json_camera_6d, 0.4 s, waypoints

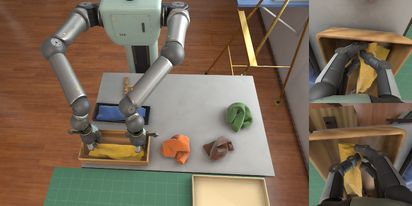R -295 201 1138, 6 54 84, 5 -84 54, 0, tips 0 -7 143, 23 -6 143, 0 10 149, -23 -2 144. L -75 209 1122, 2 56 83, -4 83 -56, 0, tips 0 7 144, 23 8 142, 0 -10 148, -23 5 144. Base. Camera 1870, -4 -54 -84
{"right": {"position": [-0.295, 0.201, 1.138], "rotation": [-0.997, -0.011, 0.074, 0.049, -0.842, 0.538], "gripper": 0.000, "thumb": [0.000, -0.007, 0.143], "index": [0.023, -0.006, 0.143], "middle": [0.000, 0.010, 0.149], "ring": [-0.023, -0.002, 0.144]}, "left": {"position": [-0.075, 0.209, 1.122], "rotation": [0.999, 0.025, -0.043, -0.045, 0.829, -0.557], "gripper": 0.000, "thumb": [0.000, 0.007, 0.144], "index": [0.023, 0.008, 0.142], "middle": [0.000, -0.010, 0.148], "ring": [-0.023, 0.005, 0.144]}, "base": [0.000, 0.000, 0.000]}

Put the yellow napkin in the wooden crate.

{"right": {"position": [-0.296, 0.197, 1.141], "rotation": [-0.998, -0.015, 0.068, 0.047, -0.870, 0.491], "gripper": 0.000, "thumb": [0.000, 0.004, 0.138], "index": [0.023, -0.006, 0.143], "middle": [0.000, -0.005, 0.142], "ring": [-0.023, -0.004, 0.143]}, "left": {"position": [-0.075, 0.205, 1.126], "rotation": [0.998, 0.023, -0.054, -0.048, 0.858, -0.511], "gripper": 0.000, "thumb": [0.000, -0.006, 0.137], "index": [0.023, 0.008, 0.143], "middle": [0.000, 0.005, 0.143], "ring": [-0.023, 0.009, 0.143]}, "base": [0.000, 0.000, 0.000]}
